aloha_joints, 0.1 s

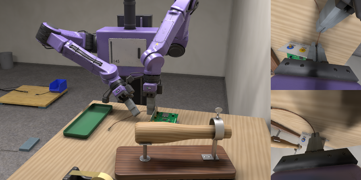R joints 111 20 59 114 34 31 -148, 479 103 30, 43 63 -64, -88 16 -44, 2. L joints 150 10 19 112 -20 -44 132, 486 166 44, 13 0 -99, -99 9 -13, 8. Torso joints 621. Camera 1478 275 511, -92 -16 -35, -17 99 -1
[2.619, 0.172, 0.332, 1.960, -0.354, -0.772, 2.303, 0.08, 1.933, 0.347, 1.024, 1.983, 0.599, 0.547, -2.582, 0.02, 0.621]

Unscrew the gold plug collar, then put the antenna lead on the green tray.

[2.765, 0.041, 0.255, 2.176, -0.593, -0.314, 2.367, 0.06, 1.933, 0.349, 1.023, 1.982, 0.601, 0.545, -2.582, 0.03, 0.621]
